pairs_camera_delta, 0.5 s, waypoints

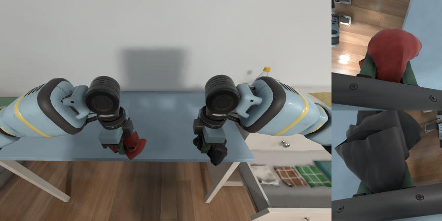R 128 121 427, 0 76 64, -2 64 -76, 24. L -144 124 427, 0 77 64, 2 -64 77, 24. Base. Head 0 40. Camera 1339, 0 -77 -64

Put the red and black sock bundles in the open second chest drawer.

R: position x=+0 y=+0 z=+0 grip=-1 | L: position x=+0 y=+0 z=+0 grip=-2 | base forward=-13 left=-35 turn_left=+0.0
